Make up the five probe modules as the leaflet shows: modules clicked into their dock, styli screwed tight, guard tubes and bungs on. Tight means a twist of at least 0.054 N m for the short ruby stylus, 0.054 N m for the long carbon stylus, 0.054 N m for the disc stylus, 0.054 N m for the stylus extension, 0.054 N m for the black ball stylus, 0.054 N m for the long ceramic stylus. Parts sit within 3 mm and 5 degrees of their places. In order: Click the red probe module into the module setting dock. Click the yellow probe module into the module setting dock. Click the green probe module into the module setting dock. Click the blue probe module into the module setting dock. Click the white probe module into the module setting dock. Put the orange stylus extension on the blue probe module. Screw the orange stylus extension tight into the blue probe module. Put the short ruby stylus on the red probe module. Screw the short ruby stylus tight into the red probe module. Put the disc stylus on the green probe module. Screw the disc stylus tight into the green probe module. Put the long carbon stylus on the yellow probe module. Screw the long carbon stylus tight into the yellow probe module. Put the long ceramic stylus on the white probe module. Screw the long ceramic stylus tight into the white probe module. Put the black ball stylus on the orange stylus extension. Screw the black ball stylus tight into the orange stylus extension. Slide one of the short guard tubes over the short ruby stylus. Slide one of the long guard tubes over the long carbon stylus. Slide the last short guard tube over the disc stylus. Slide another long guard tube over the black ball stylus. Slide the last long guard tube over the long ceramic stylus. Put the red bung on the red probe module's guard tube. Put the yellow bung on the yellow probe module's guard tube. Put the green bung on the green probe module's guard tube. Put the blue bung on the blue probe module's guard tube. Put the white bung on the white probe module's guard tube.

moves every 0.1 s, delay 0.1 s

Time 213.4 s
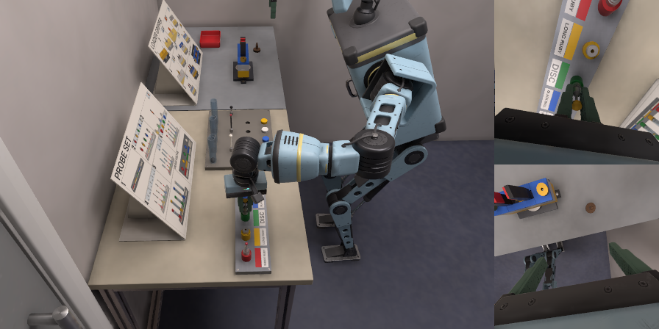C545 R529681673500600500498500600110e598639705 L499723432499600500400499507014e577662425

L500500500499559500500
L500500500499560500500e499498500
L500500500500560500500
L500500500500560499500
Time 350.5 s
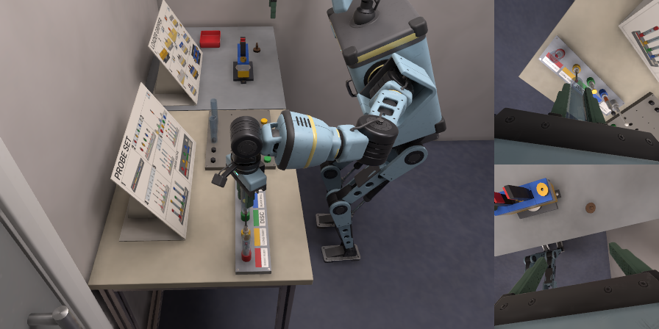C545 R529681673500600500498500600110e598639705 L499695415499600500447499585025e575653427

L500538500
L500540500
L501535501
L500527501e501505499
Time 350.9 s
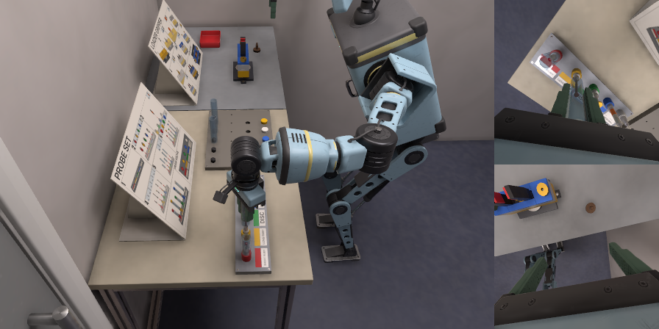C545 R529681673500600500498500600110e598639705 L499712415499600500447499585025e577659425

L500515500
hold
hold
hold
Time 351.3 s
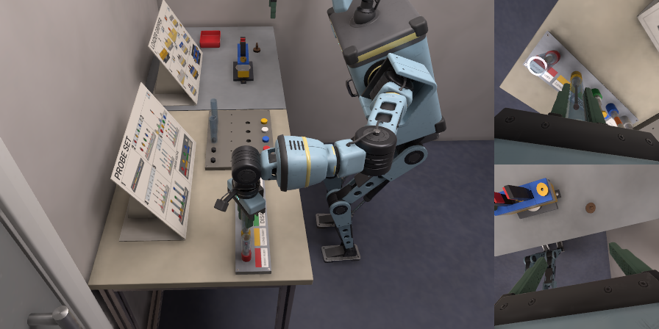C545 R529681673500600500498500600110e598639705 L499715415499600501447499585025e577659425

hold
L500500500
L500501500
L500502500
L500503500
hold
L500502500
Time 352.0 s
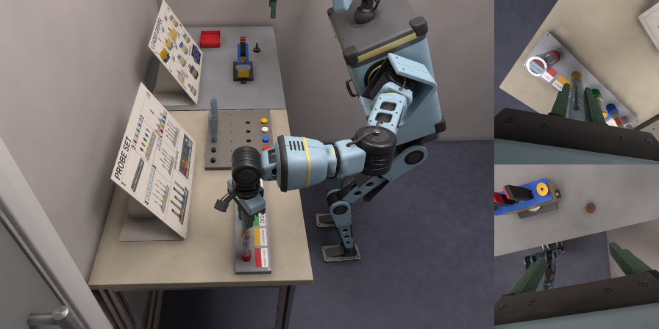C545 R529681673500600500498500600110e598639705 L499716415499600500447499585025e577659425

hold
hold
L500500499
L501500499
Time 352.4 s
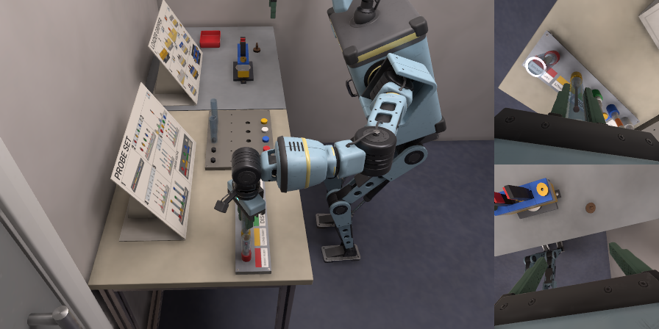C545 R529681673500600500498500600110e598639705 L499717415499600500447499585025e577660425

L501500501
L500500501
L499501500
hold
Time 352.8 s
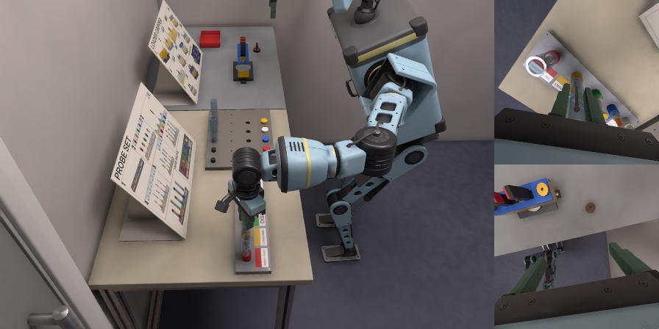C545 R529681673500600500498500600110e598639705 L500717415499600501447499585025e577660425

hold
hold
L500504500
L500507500
hold
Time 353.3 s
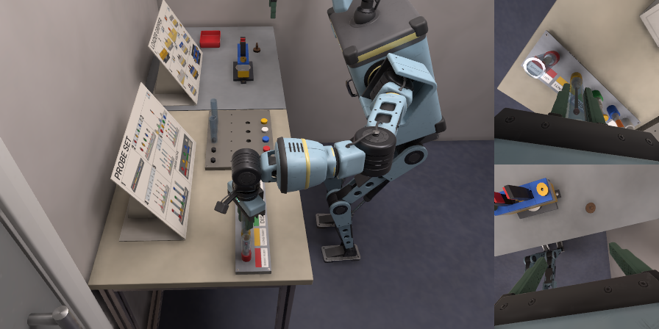C545 R529681673500600500498500600110e598639705 L499719415499600500447499585025e577660425

L501501500500500500514
L501501500500500500511
L500501500
hold
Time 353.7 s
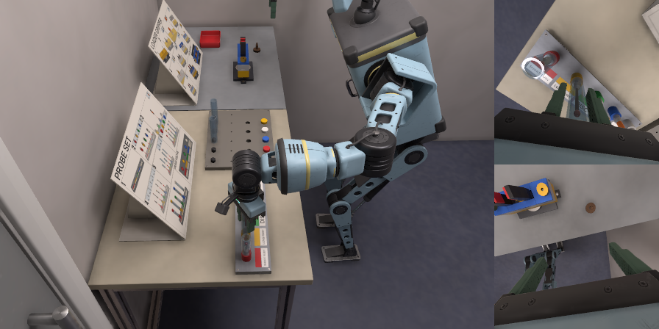C545 R529681673500600500498500600110e598639705 L500719415499600500447499585036e577660425

L500498500
L500486500
L500471500
L500457500
L499449501
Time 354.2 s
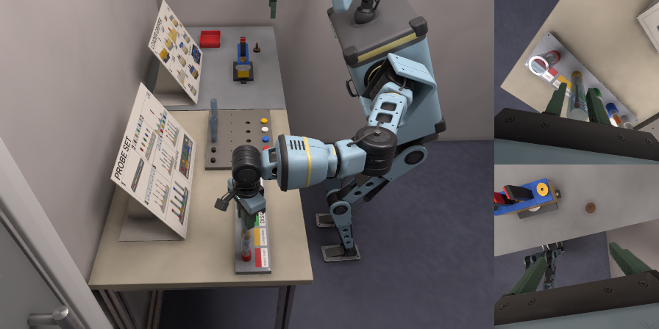C545 R529681673500600500498500600110e598639705 L500711415499600500447499585036e577658426

L498446505500501499500
L497449511500502499500e491478509
L493462526500503500500
L489477541500505500500
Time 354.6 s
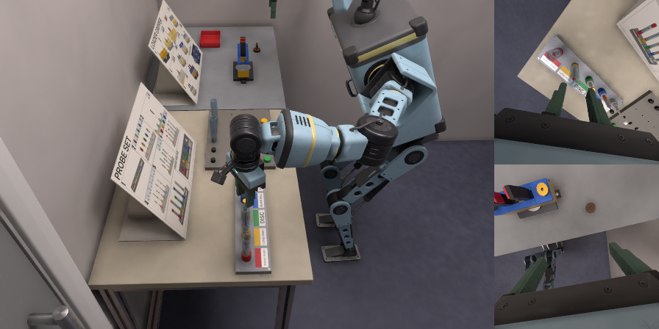C545 R529681673500600500498500600110e598639705 L499689419499600501448499586036e574650429

L487492550499507500500
L487503553500507500500
L486507554500507500500
L486507553500507500500e481493513
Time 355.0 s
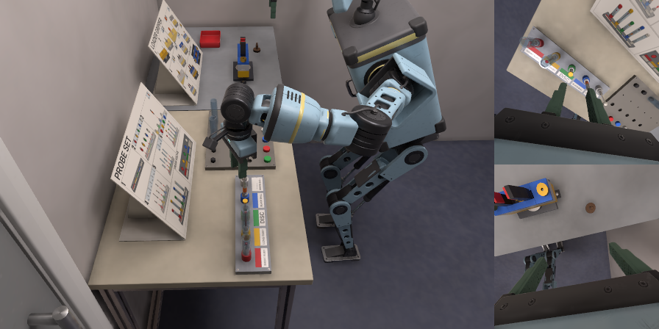C545 R529681673500600500498500600110e598639705 L493686440499600500457499590036e568648432

L486507553501507500500e481491515
L486506554501507500500e479493517
L487506554500507500500
L487506553500507500500
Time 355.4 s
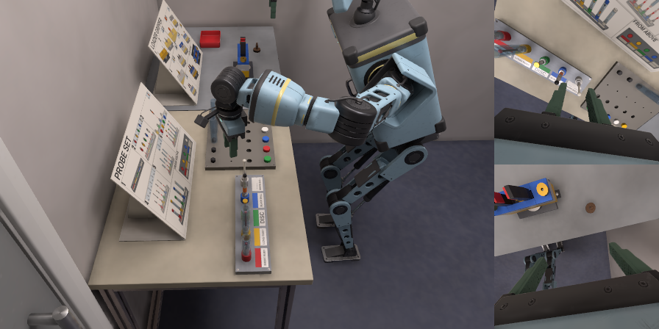C545 R529681673500600500498500600110e598639705 L488689463499600500466500594036e559645440

L486507553501507500500
L486506553501507500500
L486506553500507500500
L486506554500508500500e475496533
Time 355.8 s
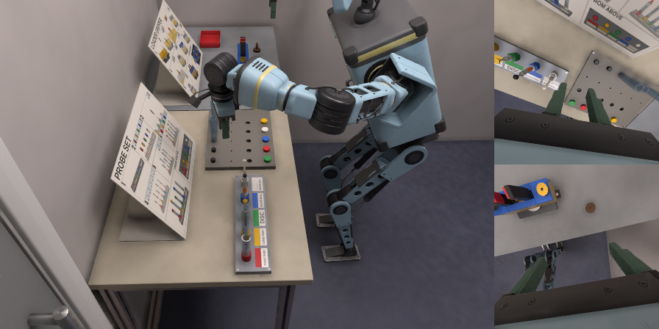C545 R529681673500600500498500600110e598639705 L482691486500600500476500597036e548644451

L486506554500508500500e477496535
L487506553500507501500e477499536
L487507553501507501500e479501537
L487508552501507500500
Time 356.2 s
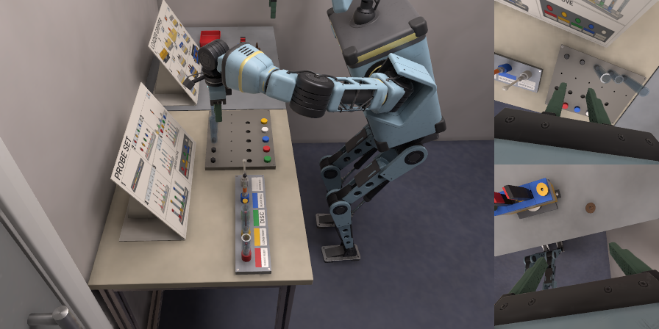C545 R529681673500600500498500600110e598639705 L476694509499600500487500599036e539643467

L488514548500506500500
L489520542500505500500
L492528529500504500500
L496533517
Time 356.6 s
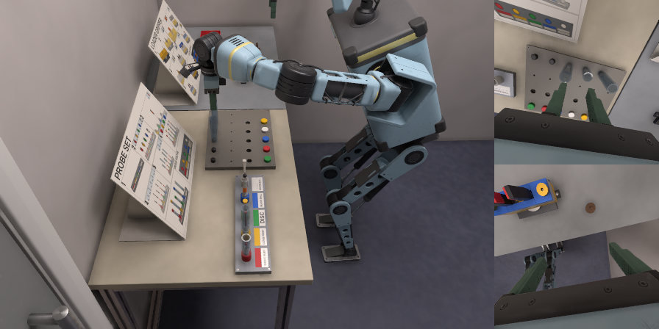C545 R529681673500600500498500600110e598639705 L472701529500600500496500600036e532648482

L498532507500501501500
L499525502
L500514500
hold
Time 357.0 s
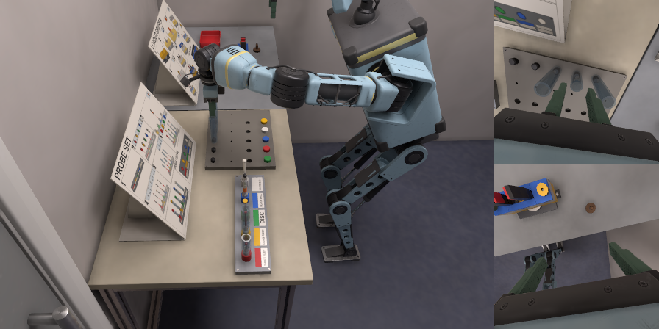C545 R529681673500600500498500600110e598639705 L471713532499600500497500600036e530654482

hold
hold
hold
L500512500
L500524500
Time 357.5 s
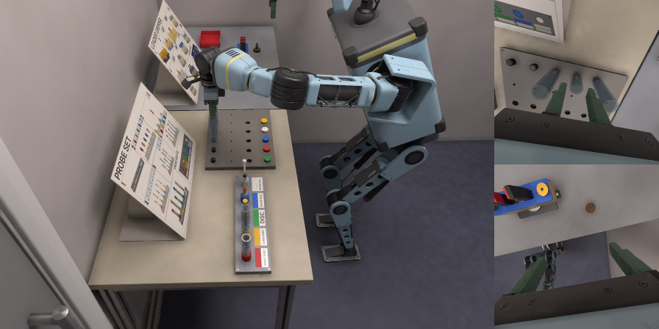C545 R529681673500600500498500600110e598639705 L471714532499600500497500600036e530654482

L501528500
L500522500
L500514500
hold
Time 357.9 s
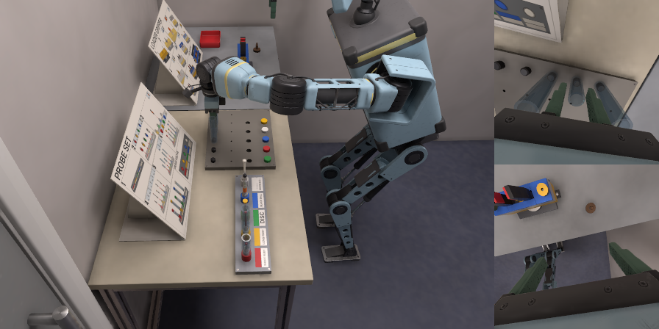C545 R529681673500600500498500600110e598639705 L471725532499600500497500600036e530659482

hold
L500500500501500500465
hold
hold
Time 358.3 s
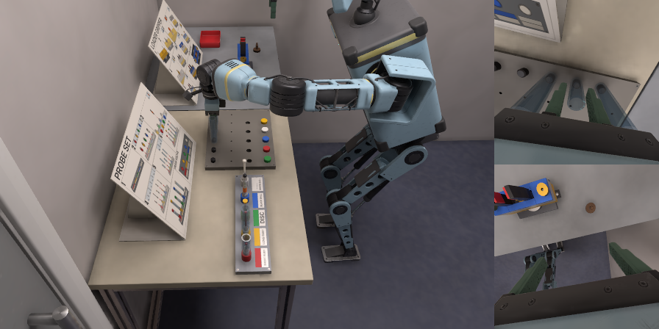C545 R529681673500600500498500600110e598639705 L471725532499600501497499600025e530660482

hold
L500498500
L500488500
L500474500e501484502
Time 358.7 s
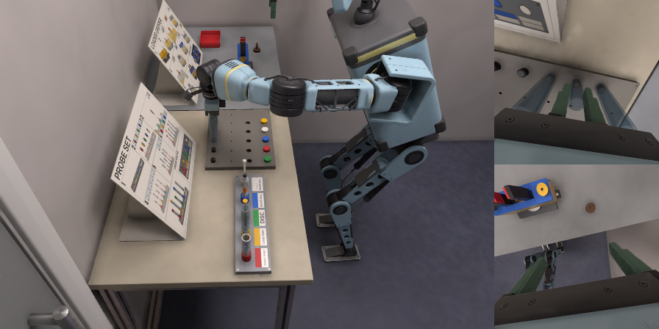C545 R529681673500600500498500600110e598639705 L471723532499600501497499600025e530659482

L500460500
L500451499
L502448495
L503449488499499500500
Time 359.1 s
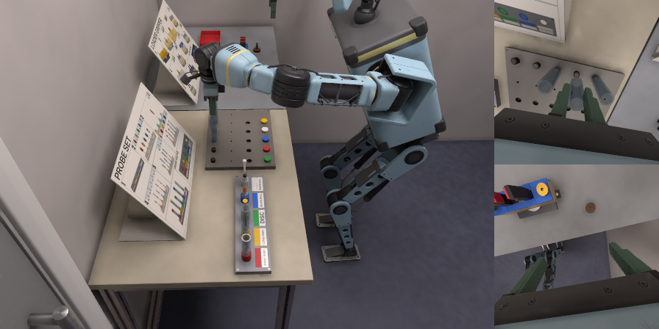C545 R529681673500600500498500600110e598639705 L471704531499600501497499600025e532649482

L507461474499498500500
L512475460500496499500
L514489450501495499500e520491458
L515496447500496500500
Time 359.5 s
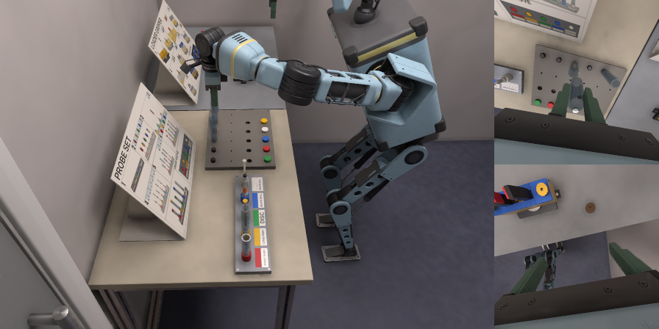C545 R529681673500600500498500600110e598639705 L475692516499600501492499600025e538643469

L516500448500496500500
L515501448500495500500
L515501447500495499500
L515501447499495499500
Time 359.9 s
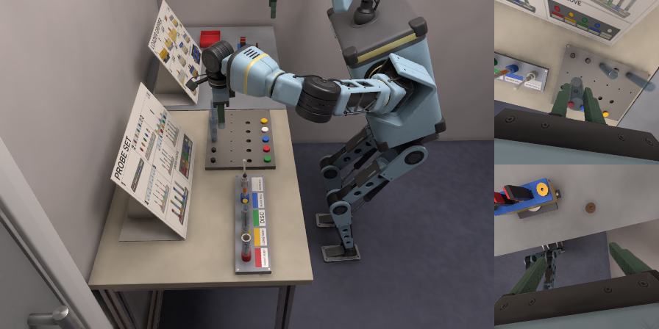C545 R529681673500600500498500600110e598639705 L482692493499600501486499599025e548644452

L515501448499495500500e526503470
L516501448500495500500e527505471
L516500447500496500500e528506473
L515501447500496499500e526507477
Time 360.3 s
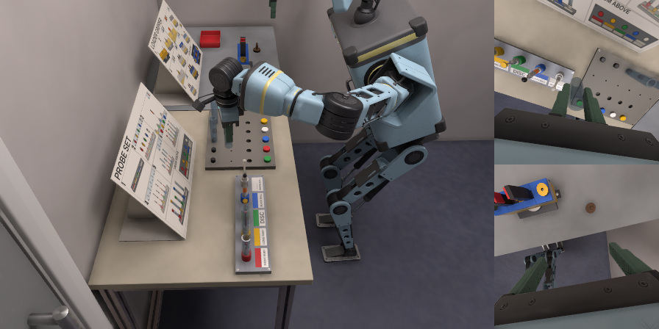C545 R529681673500600500498500600110e598639705 L488692470499600501479499598025e559646439

L515501447500495499500e525506480
L515501448500495500500
L515501448499495500500
L515502449499495500500
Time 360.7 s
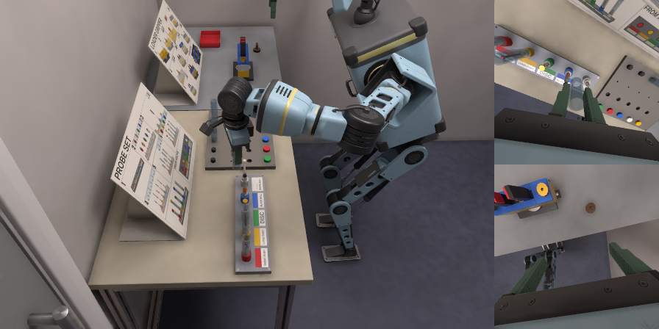C545 R529681673500600500498500600110e598639705 L495693448499600501472499596025e570650431

L513510456500496500500
L510519465500497500500
L505524479
L502522492
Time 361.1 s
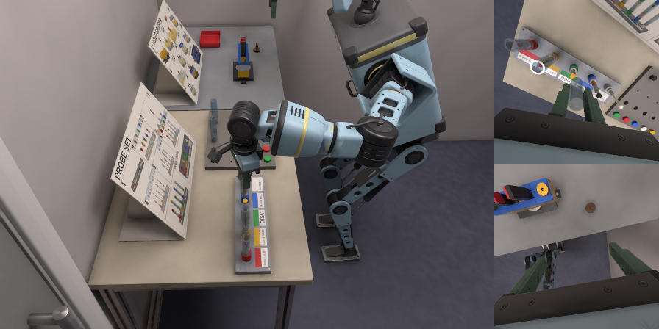C545 R529681673500600500498500600110e598639705 L499699432499600501468499595025e576655427

L500513499
L500504500
hold
hold
L500514501
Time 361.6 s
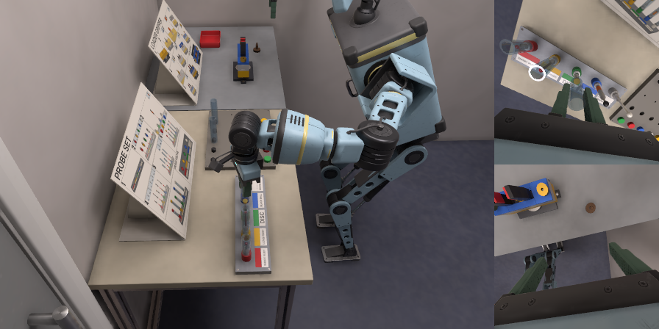C545 R529681673500600500498500600110e598639705 L499703432499600501468499595025e576656426

L500527501
L500531500
L500525500e502505499
L501515500e500499500
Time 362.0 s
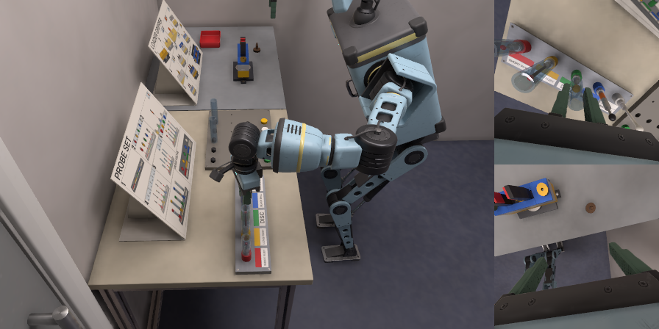C545 R529681673500600500498500600110e598639705 L499714432499600500468499595025e577659426

Le500498500
hold
hold
L499501500
L499503500
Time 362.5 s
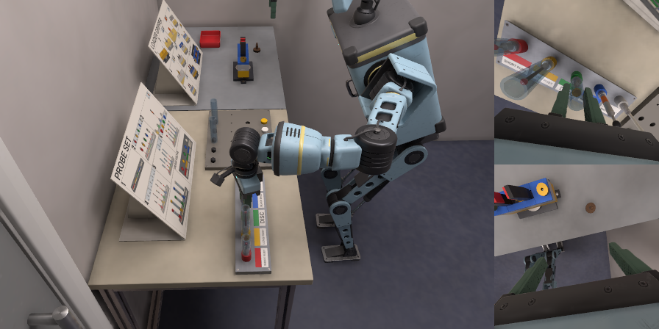C545 R529681673500600500498500600110e598639705 L499715432499600501468499595025e577658426

L500503500
L500502500
hold
hold
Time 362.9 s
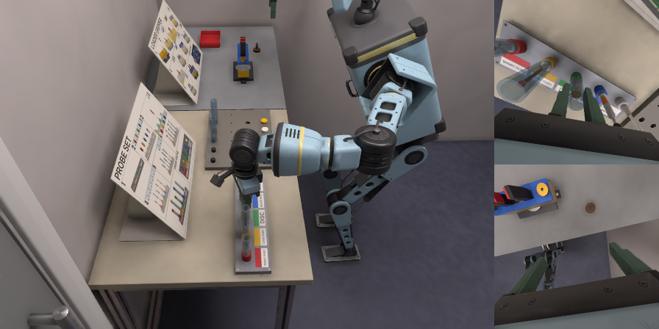C545 R529681673500600500498500600110e598639705 L499717432499600501468499595025e577659426

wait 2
L501501500
L501501501
L500501501
L499501500
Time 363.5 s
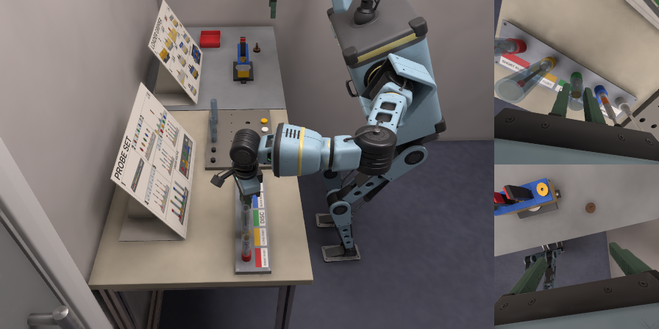C545 R529681673500600500498500600110e598639705 L499717432499600500468499595025e577659425

hold
hold
hold
L500503500
L500506500
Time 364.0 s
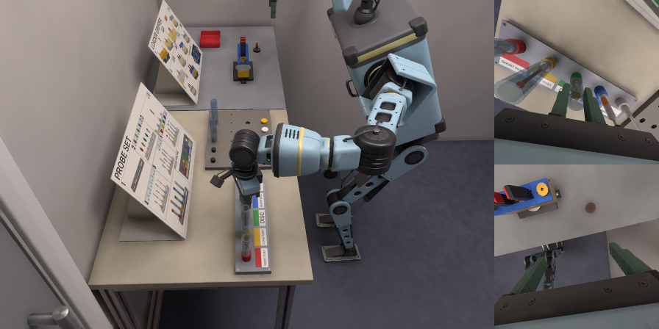C545 R529681673500600500498500600110e598639705 L499718432499600500468499595025e576659426

L500506500
L500502500500500500514
L500502500500500500511
hold
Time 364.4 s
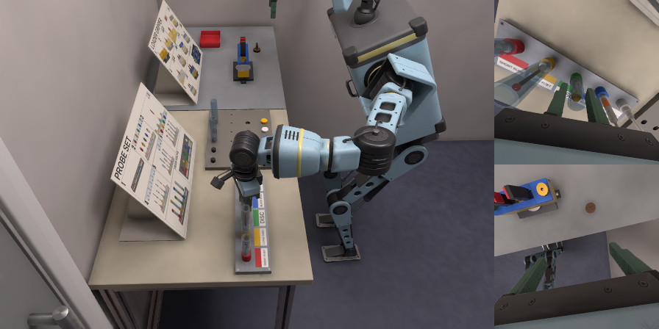C545 R529681673500600500498500600110e598639705 L499719432499600500468499595035e576660426

hold
L500497500
L500486500
L500473500
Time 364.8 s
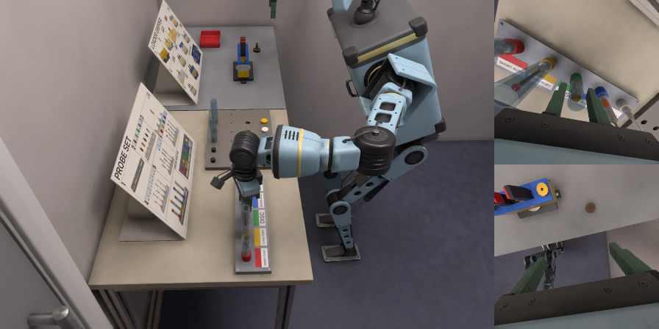C545 R529681673500600500498500600110e598639705 L499717432499600500468499595036e577659426

L500459501
L498452505
L494456517500502500500
L490465531500503500500
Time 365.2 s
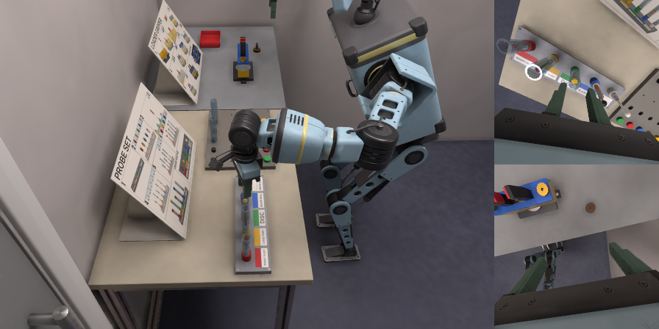C545 R529681673500600500498500600110e598639705 L498698435499600501469499595036e575654427

L486481542500504499500e480485514
L484495548500505499500e476488516
L483503551500505500500e475491517
L483504552500505500500
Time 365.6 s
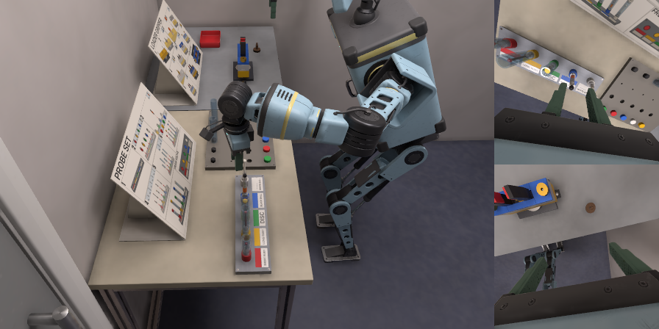C545 R529681673500600500498500600110e598639705 L492694455500600500475500597036e566649434

L483504551500505500500
L483505551500505500500
L483505551501505501500
L483504551501506501500e474495527
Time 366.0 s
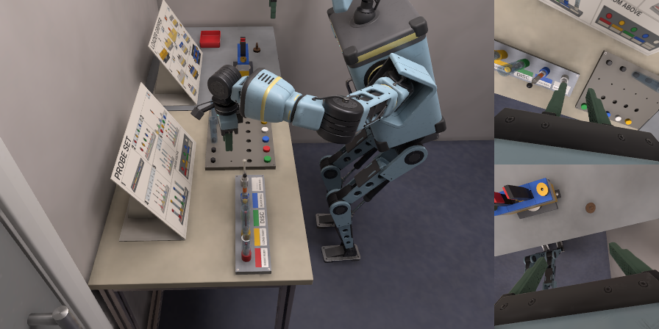C545 R529681673500600500498500600110e598639705 L484696477499600500482500598036e554647443

L483504551500506500500e474494531
L483504551500505500500
L483505551500505500500
L483505551500505500500
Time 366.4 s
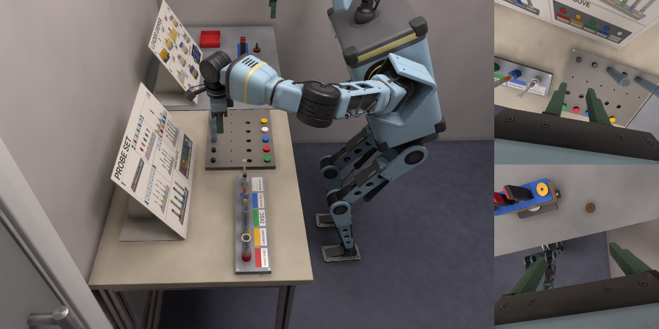C545 R529681673500600500498500600110e598639705 L477698499500600500491500600036e543646458

L483506550501505501500
L485507546501505501500
L490514531
L495518515
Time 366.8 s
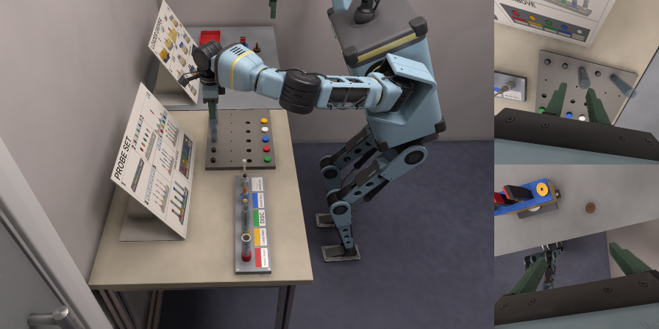C545 R529681673500600500498500600110e598639705 L471701518499600501497499600036e535648472

L498513503500501500500
L500504500
hold
hold
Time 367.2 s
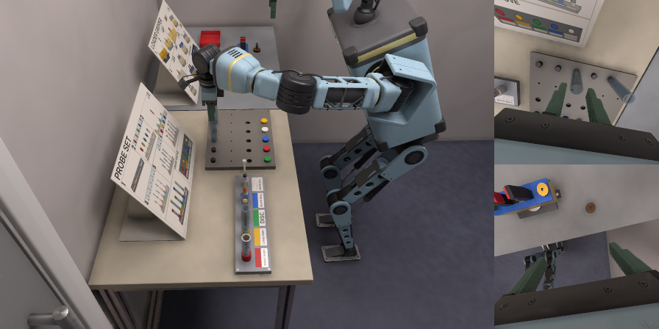C545 R529681673500600500498500600110e598639705 L471705519500600501498499600036e534650473

L500513500e500503499
L501526499e499507497
L501535499
L500536500
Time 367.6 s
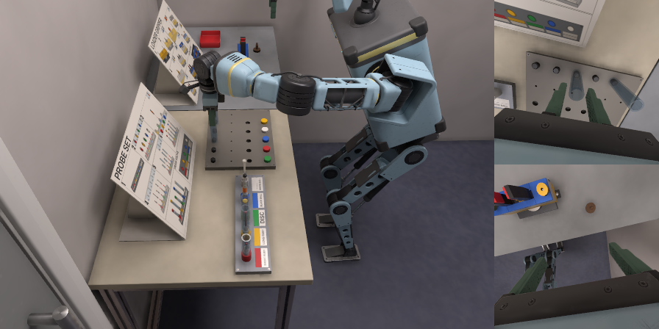C545 R529681673500600500498500600110e598639705 L471714519500600501498499600036e533653472

L500532500
L500526500
L500514500
L500505500
